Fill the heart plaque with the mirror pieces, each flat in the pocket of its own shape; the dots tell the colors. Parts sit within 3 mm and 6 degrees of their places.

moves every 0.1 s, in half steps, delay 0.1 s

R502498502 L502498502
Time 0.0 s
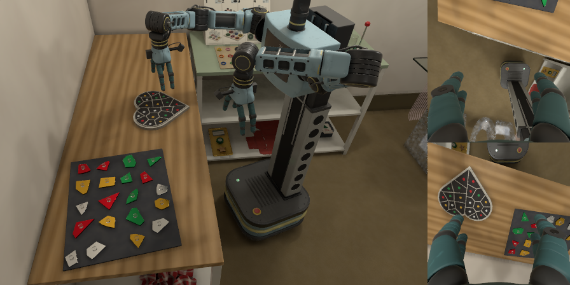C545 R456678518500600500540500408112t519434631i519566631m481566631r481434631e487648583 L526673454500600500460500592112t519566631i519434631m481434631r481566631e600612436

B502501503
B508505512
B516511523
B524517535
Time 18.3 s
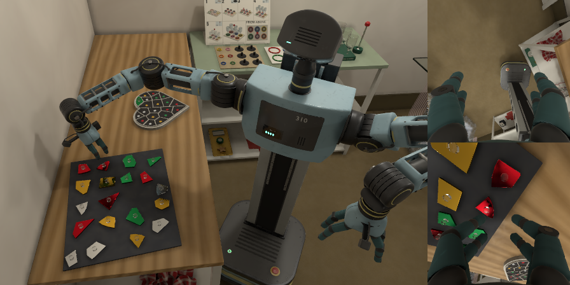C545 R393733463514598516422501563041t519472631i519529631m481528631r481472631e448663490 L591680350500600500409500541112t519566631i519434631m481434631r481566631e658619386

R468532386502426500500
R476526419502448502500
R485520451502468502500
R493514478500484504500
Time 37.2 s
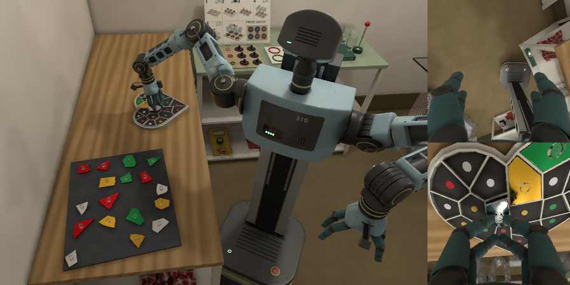C545 R442738552522597500499500600010t519487631i519514630m481508628r481493628e492643537 L591680350500600500409500541112t519566631i519434631m481434631r481566631e658619386

R500502500
R500508500e488498495
R500512498e484496493
R502512498e486492491
R502512498e484494491
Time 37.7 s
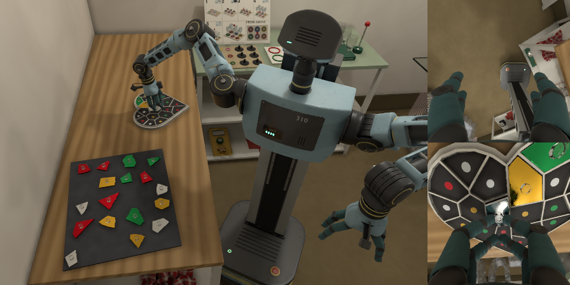C545 R441740552522597500499500600010t519487631i519513630m481508628r481493628e490642536 L591680350500600500409500541112t519566631i519434631m481434631r481566631e658619386

R502510500e484498493
hold
hold
R502502500t500505498i500492497m500498499r500502499
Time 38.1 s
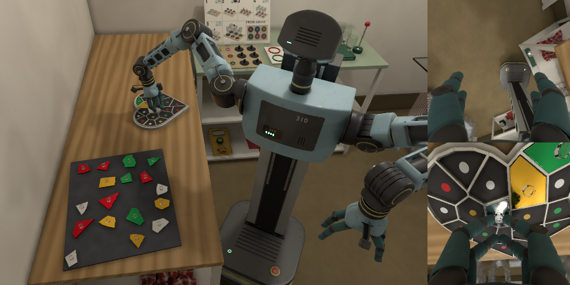C545 R441742552522597500499500600010t519487630i519514630m481508628r481493628e488642536 L591680350500600500409500541112t519566631i519434631m481434631r481566631e658619386

Rm500499499r500501499
Rm500498499r500502499
Rt500506497i500489496m500496498r500504498
R502500500t500503499i500495498m500498499r500502499
R502498500t500500501i500501500m500501500r500499500
R502496500t500498500i500502500m500503500r500497500
R502492500t500496500i500504500m500505501r500495501
R502486500t500489500i500511500m500512502r500487502
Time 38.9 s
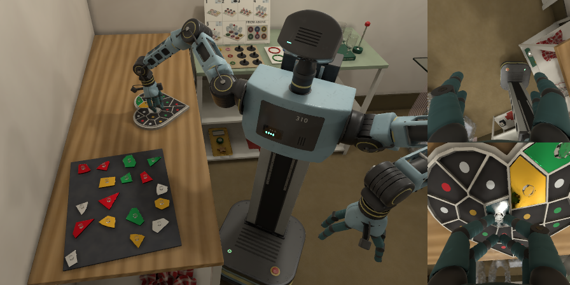C545 R442741552522598500499500600014t519485630i519516630m481510628r481491628e488641535 L591680350500600500409500541112t519566631i519434631m481434631r481566631e658620386

R502478500t500486500i500513500m500516502r500483502
R494472500m500515502r500485502e491478487
R480466499i500505500r500490501e481478483
R454468490t500498500m500506501r500494501
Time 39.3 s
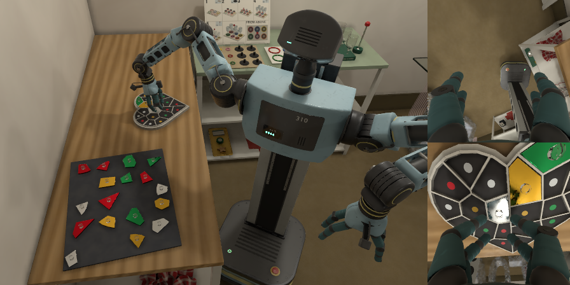C545 R441738552522598500499500600039t519472631i519527631m481524630r481476630e489639535 L591680350500600500409500541112t519566631i519434631m481434631r481566631e658620386

R427472472
R407480445500498502500
R396486414500496504500
R398490386500496506500
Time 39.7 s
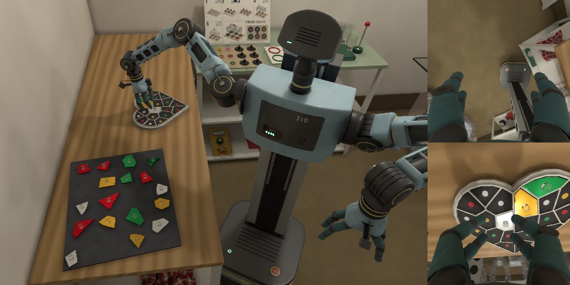C545 R428733546522598500499500600040t519471631i519528631m481528631r481472631e481639531 L591680350500600500409500541112t519566631i519434631m481434631r481566631e658619386

R407494367500496506500
R422496354500496506500
R436498346500496506500e452514459
R448498343500496506500e460518464
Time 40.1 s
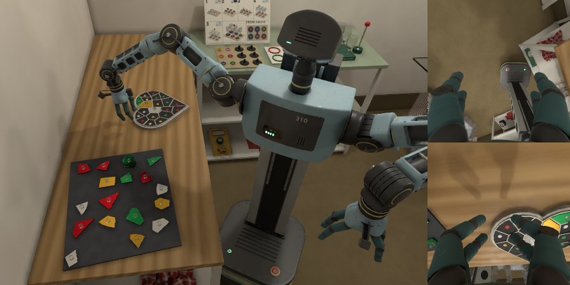C545 R412732523519598501496500600040t519471631i519528631m481528631r481472631e470641523 L591680350500600500409500541112t519566631i519434631m481434631r481566631e658619386

R456498339500496508500
R465498338498496508500
R473498336498496506500
R479498335498496506500
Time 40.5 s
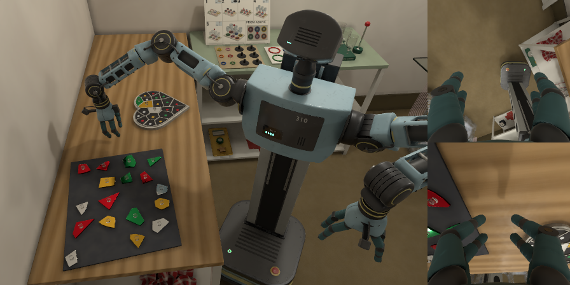C545 R403732491516599502493499600040t519471631i519528631m481528631r481472631e460646514 L591680350500600500409500541112t519566631i519434631m481434631r481566631e658619386

R483498335498496506500
R485498333498496506500
R489500331498496506500
R491500331498496506500
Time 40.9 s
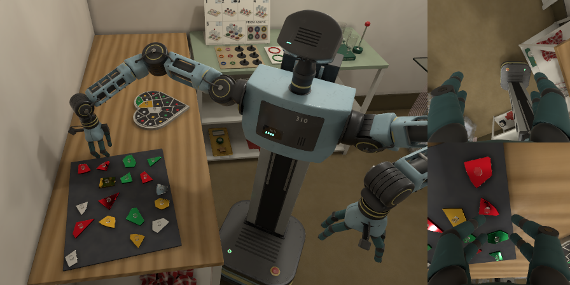C545 R400732462513599502491499600040t519471631i519528631m481528631r481472631e453656504 L591680350500600500409500541112t519566631i519434631m481434631r481566631e658619386

R493500329498496508500
R493508333498496508500
R495522335498496508500e483574371
R496532354500496506500
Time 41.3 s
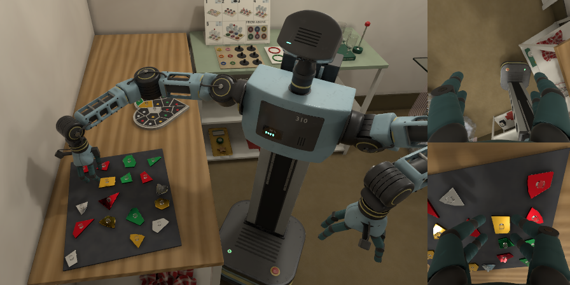C545 R398734433510599501489500599040t519471631i519528631m481528631r481472631e448671485 L591680350500600500409500541112t519566631i519434631m481434631r481566631e658620386

R498530378500496506500
R499524412500496506500
R501520448
R501514476
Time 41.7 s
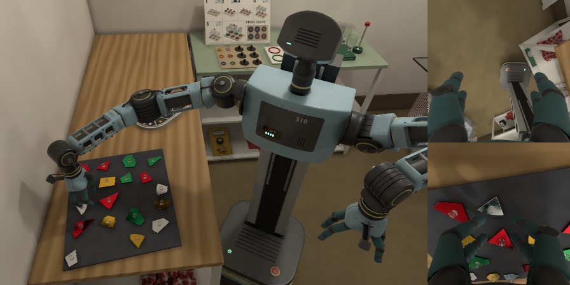C545 R397739416508600501487500599040t519471631i519528631m481528631r481472631e448676468 L591680349500600500409500541112t519566631i519434631m481434631r481566631e658620386

R500510492
R500506498
hold
hold
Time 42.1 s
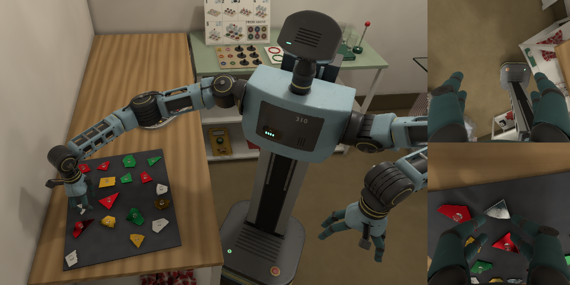C545 R397741414507600501486500599040t519471631i519528631m481528631r481472631e449677466 L591680350500600500409500541112t519566631i519434631m481434631r481566631e658620386

hold
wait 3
R504498504
hold
hold
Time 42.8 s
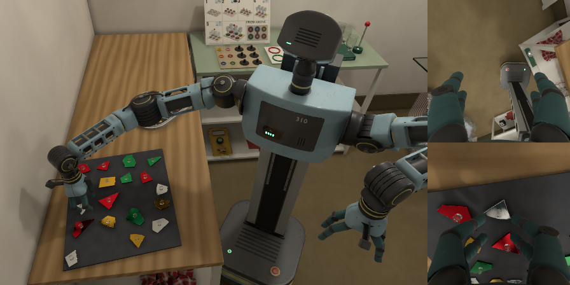C545 R397741414507600501486500599040t519471631i519528631m481528631r481472631e449677466 L591680350500600500409500541112t519566631i519434631m481434631r481566631e658620386

hold
R500512500t500505500i500495500m500494500r500506500
R500524500t500511500i500489500m500488500r500512500
R500524500t500511500i500489500m500488500r500512500
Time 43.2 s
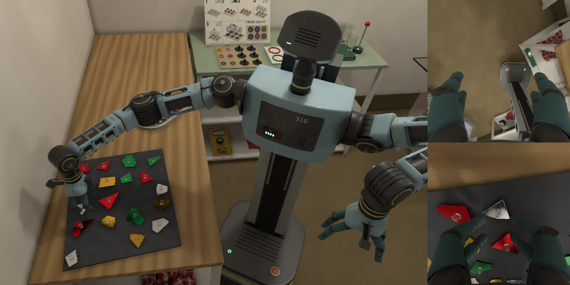C545 R397742415507600501486500599036t519474631i519526631m481526631r481474631e449678465 L591680350500600500409500541112t519566631i519434631m481434631r481566631e658620386

R500516502t500511500i500489500m500488500r500512500
Rt500503500i500497500m500498499r500502499
Rt500504499i500494498m500493498r500507498
Rt500508497i500487495m500486494r500514494
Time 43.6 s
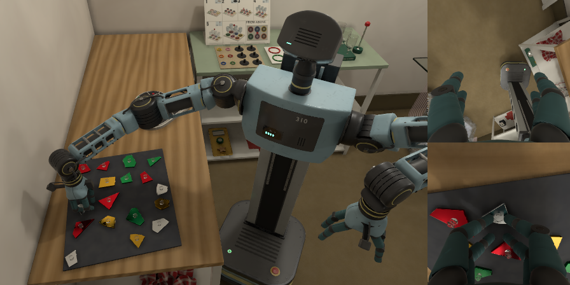C545 R396745414507600501486500599015t519485631i519515631m481515631r481485631e449678465 L591680350500600500409500541112t519566631i519434631m481434631r481566631e658620386

Rt500512495i500481492m500480492r500520492
Ri500484493m500485493r500515493
Rt500511496m500489495r500511495
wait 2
R502492502
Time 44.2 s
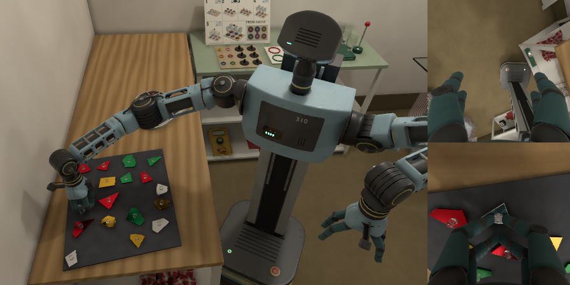C545 R396745414507600501486500599009t519487630i519512629m481506628r481494628e449678465 L591680350500600500409500541112t519566631i519434631m481434631r481566631e658620386

R502482502
R504454506500504500500
R505426512500508500500
R510410533500524500500
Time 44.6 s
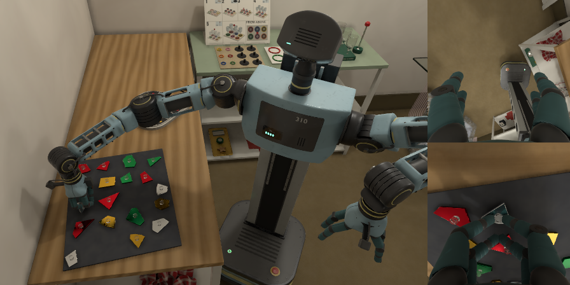C545 R396740415507600501487500599009t519487630i519512629m481506628r481494628e449677466 L591680350500600500409500541112t519566631i519434631m481434631r481566631e658620386

R517408557500542500500
R523412589500564500500
R528418616500584498500
R529426636500598498500
